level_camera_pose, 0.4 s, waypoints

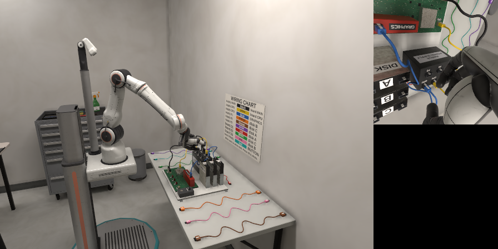R 94 583 1389, 85 48 22, -49 57 66, 21, tips 24 37 155, 24 96 157, 9 62 105, -14 57 94, -30 55 85. Base. Camera 814, 0 29 96, 100 1 0
R524646597585548522451557566021t500500500i500500500m500500500r500500500l500500500 B500500500

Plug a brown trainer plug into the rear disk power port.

R522645591587544523451584524021m500499500
